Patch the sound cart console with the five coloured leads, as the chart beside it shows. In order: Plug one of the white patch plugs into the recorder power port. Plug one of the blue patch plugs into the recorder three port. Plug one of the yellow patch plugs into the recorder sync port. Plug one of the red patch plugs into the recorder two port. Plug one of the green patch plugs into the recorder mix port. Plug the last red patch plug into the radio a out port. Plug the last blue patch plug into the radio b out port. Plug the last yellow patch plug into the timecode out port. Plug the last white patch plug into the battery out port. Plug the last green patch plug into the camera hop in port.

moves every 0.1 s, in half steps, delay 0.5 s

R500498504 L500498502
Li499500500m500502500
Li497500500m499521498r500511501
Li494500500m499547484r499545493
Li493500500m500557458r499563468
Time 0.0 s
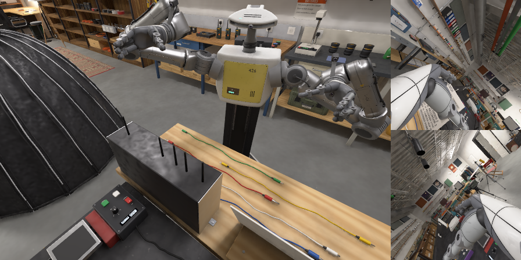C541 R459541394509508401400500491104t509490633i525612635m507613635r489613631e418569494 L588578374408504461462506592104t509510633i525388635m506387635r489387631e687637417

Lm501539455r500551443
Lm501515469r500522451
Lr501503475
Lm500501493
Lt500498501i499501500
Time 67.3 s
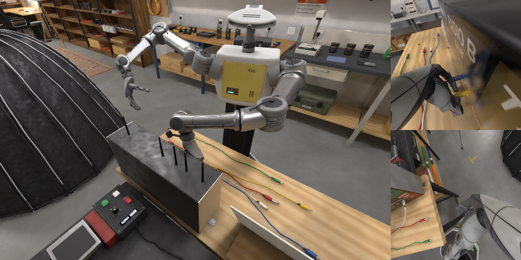C541 R418642492581547465443577470104t509490633i525612635m507613635r489613631e445576584 L484668382462591482420478555007t517466622i521432624m507452569r489454562e564600391

L490490540494536500500
L488492542494538500500
L486492541494538500500
L486492543496538502500e500496500
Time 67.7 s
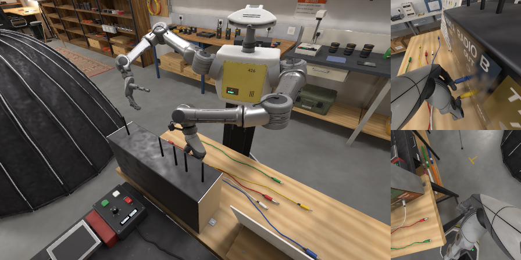C541 R419642492581547465443577470104t509490633i525612635m507613635r489613631e445576584 L486662387461590484425478562012t516469622i518428624m507453579r489456569e567595390

L488492542494538502500e500496500
L488492542494538502500
L486492541494538502500
L486492543496538502500
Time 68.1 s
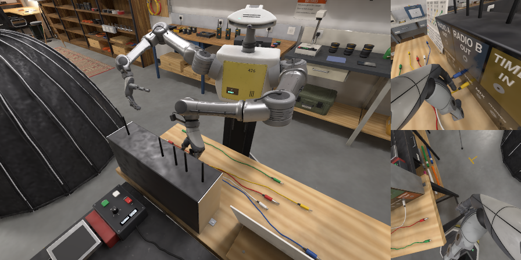C541 R418642492581547465443577470104t509490633i525612635m507613635r489613631e445576584 L483660395457590491443481580013t516470622i518428624m507453580r489457572e567592390

L486492543496538500500
L488492542494538500500
L486494541494538502500
L486498541494538502500
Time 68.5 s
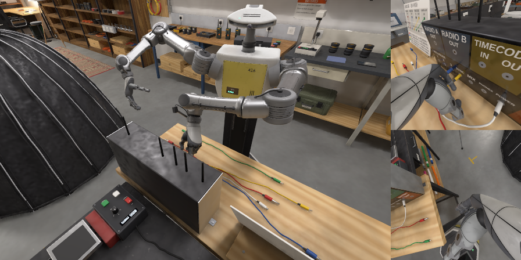C541 R419642492581547465443577470104t509490633i525612635m507613635r489613631e445575584 L480659404455589499467485593013t516470622i518428624m507453580r489457572e567590390

L488504542496538502500
L488512540496538502500
L488516538496538502500
L488518538494538502500
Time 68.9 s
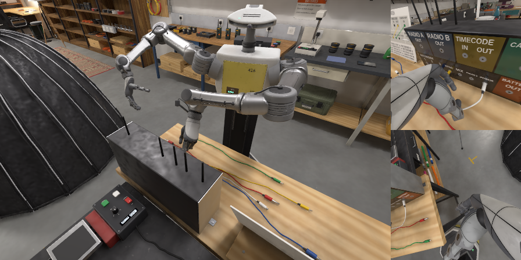C541 R418642492581547465443577470104t509490633i525612635m507613635r489613631e445575584 L476658413456589507493489599013t516470622i518428624m507453580r489457572e567588390

L486520535494538502500
L486520537494538502500
L488520536496538502500
L490518534496534502500
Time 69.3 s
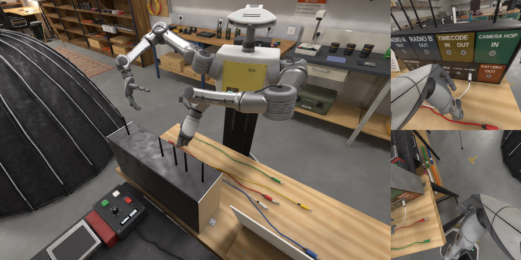C541 R418642492581547465443577470104t509490633i525612635m507613635r489613631e445575584 L473660421459590515520493598013t516470622i518428624m507453580r489457572e567589390

L491514528496530502500
L493510520496520502500
L497504512498512500500
L500502508500506500500
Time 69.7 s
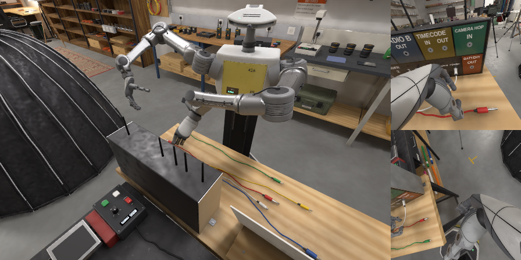C541 R418642492581547465443577470104t509490633i525612635m507613635r489613631e445575584 L470664429463590522546497589013t516470622i518428624m507453580r489457572e566590391

hold
hold
hold
L500502504
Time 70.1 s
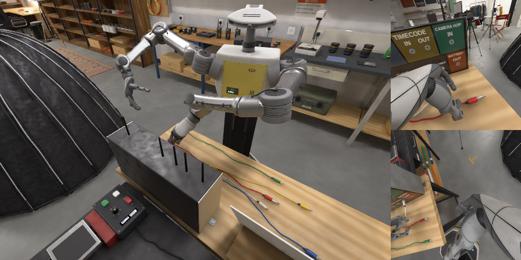C541 R418642492581547465443577470104t509490633i525612635m507613635r489613631e445575584 L468667434467591526562500579013t516470622i518428624m507453580r489457572e565592391

L494510508
L485522513
L481530517
L481534517
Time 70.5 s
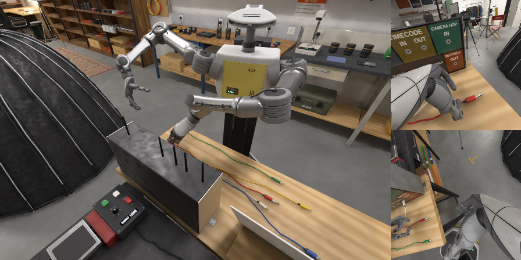C541 R419642492581547465443577470104t509490633i525612635m507613635r489613631e445575584 L468668435468591527563500578013t516470622i518428624m507453580r489457572e565592391

L485534513
L492532510
L498526506
L500518504
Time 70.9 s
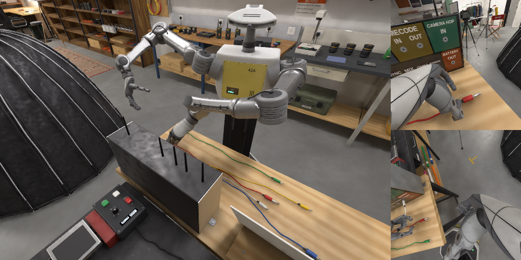C541 R418642492581547465443577470104t509490633i525612635m507613635r489613631e445575584 L465672437468591527563499578013t516470622i518428624m507453580r489457572e562595393

L502512502
L502506500
L502502500500500502500
L502500502
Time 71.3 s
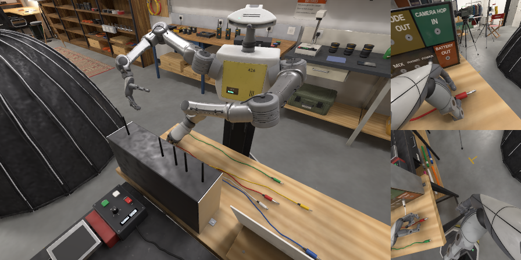C541 R418642492581547465443577470104t509490633i525612635m507613635r489613631e445575584 L462679439468591527563499578013t516470622i518428624m507453580r489457572e558600395

L504500502
hold
hold
L502498502t500499500i500502500
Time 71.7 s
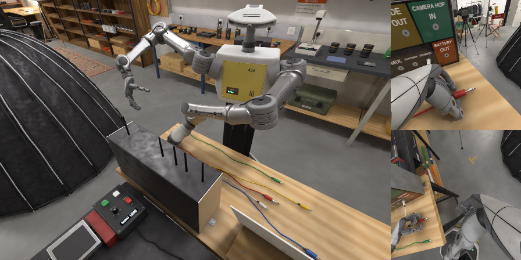C541 R418642492581547465443577470104t509490633i525612635m507613635r489613631e445575584 L462681439467591527563500578013t516470622i518428624m507453580r489457572e558602396

Lt501496500i501505500
L500498502
Lt501496500i501505500
L502498502t501496500i500505500
Lt501496500i500505500
Lt500496500i500505500
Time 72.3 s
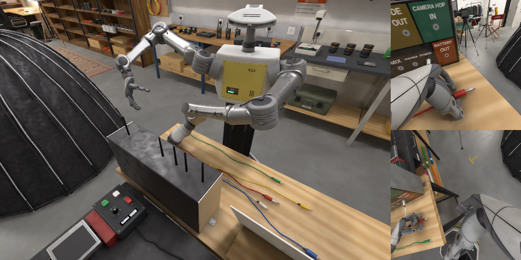C541 R418642492581547465443577470104t509490633i525612635m507613635r489613631e445575584 L462681439467591527563500578012t516469622i518429624m507453580r489457572e558602396

Lt500497499i500503498r500500499
Lt501491497i502509495m500500497r500500497
Lt501485494i503514492
L502490500t501485494i503515492m500500496r500500497
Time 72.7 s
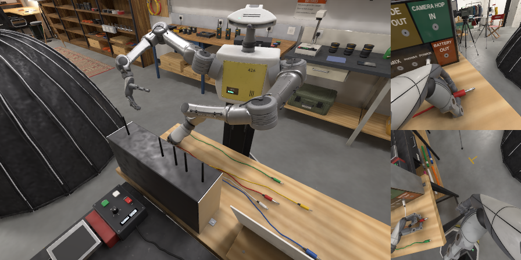C541 R418642492581547465443577470104t509490633i525612635m507613635r489613631e445575584 L462681439467591527563500578004t517464622i519435624m507453580r489457572e558602396

L504478500t501484494m500500497r500500497
L506460498500498500500t501485494m500500497r500500497
L508448494500496500500t501485495m500500497r500500497
L517448487502488500500t501485495m500500497r500499497
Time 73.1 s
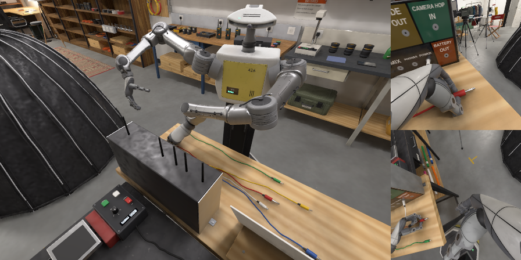C541 R418642492581547465443577470104t509490633i525612635m507613635r489613631e445575584 L462681439467591527563500578001t517463622i519437623m507453578r489457569e558602396

L527458477504480500500t501485495m500500497r500499497
L538470462506472500500t501485494m500500497r500499497
L548484454506466500500t501485494m500499497r500499498
L552492448506462500500t501485494r500499498
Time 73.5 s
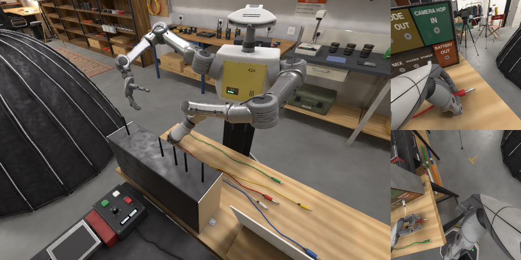C541 R418642492581547465443577470104t509490633i525612635m507613635r489613631e445575584 L462675439467591526562500578001t518462622i519438623m507453574r489457566e559597395

L554494446506460498500t501485494m500499498r500498499
L552494448508460498500t501485494m500499499
L552494448508460500500t501485495
L553492446506460500500t501485495
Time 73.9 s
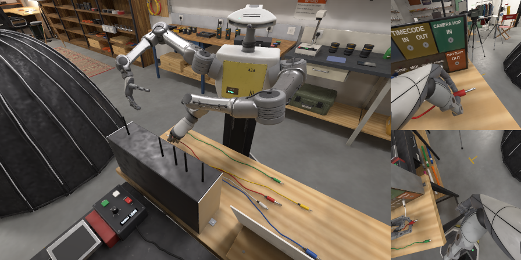C541 R418642492581547465443577470104t509490633i525612635m507613635r489613631e445575584 L468668433463590524549497587001t518462622i519437623m507453570r489455562e565594391

L554492448506462498500t501485494
L552494448508462498500t501485494
L552494448508460498500t501485494
L552494448506460498500t501485494
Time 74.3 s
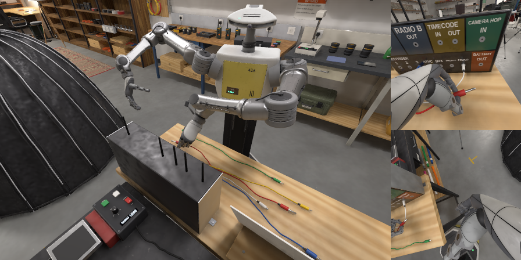C541 R418642492581547465443577470104t509490633i525612635m507613635r489613631e445575584 L478667421457589517524492597001t518462622i519437623m507451568r489453560e572594387

L552494448506460498500t501485494
L552494448506460500500t501485494
L553492446506460500500t501485494
L553492446508460498500t501485494
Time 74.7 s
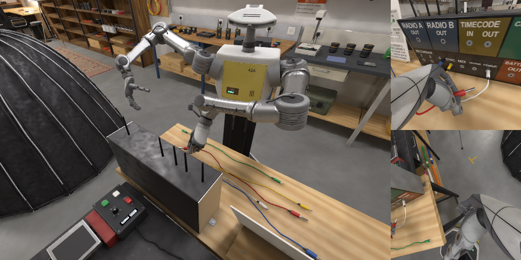C541 R419642492581547465443577470104t509490633i525612635m507613635r489613631e445575584 L488665410453588510496487599001t518462622i519437623m507451568r489453560e580594384

L552494448508460498500t501485494
L550494450506462500500t501485494
L546494450506462500500t501485494e528514491
Re496502496 L536500454506466498500t501485494
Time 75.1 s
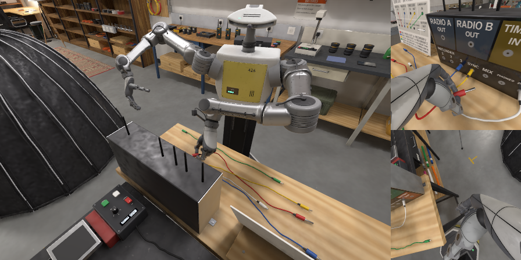C541 R418642492581547465443577470104t509490633i525612635m507613635r489613631e445575584 L499664399452588501469482593001t518462622i519437623m507451568r489453560e587594381

L526508457506470498500t501485494
L508516464504476500500t501485494
L493518468502482500500t501485494
L487526475502488500500t501485494
